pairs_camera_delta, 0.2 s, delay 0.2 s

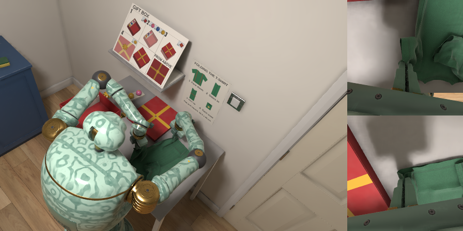R 7 130 1565, -23 55 80, 62 72 -31, 3. L -202 172 1405, -19 60 78, 53 73 -43, 3. Base. Camera 2097, 16 -62 -77

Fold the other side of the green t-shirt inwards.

R: position x=+8 y=+6 z=-6 rotation rx=+3.6 ry=-2.0 rz=+2.4 grip=-2 | L: position x=+25 y=+17 z=-21 rotation rx=+2.5 ry=-5.1 rz=-5.2 grip=-1 | base forward=+0 left=+0 turn_left=+0.0
